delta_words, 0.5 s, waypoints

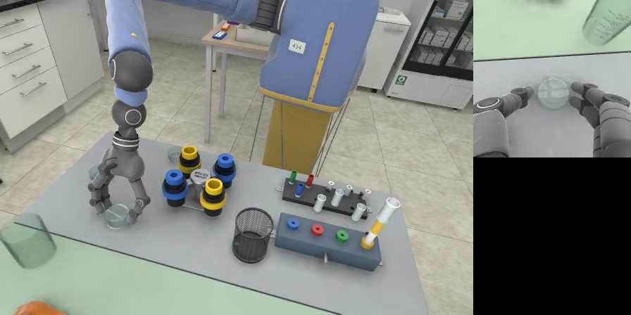R -258 622 493, -14 92 -36, -93 0 36, 65, tips 0 -44 177, 15 43 178, -15 44 178. Base. Camera 1549, 6 64 76, 100 -9 0

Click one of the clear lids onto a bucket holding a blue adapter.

R down 7 tipaway 0 close 26t500508500i500492500m500491500 B500500500
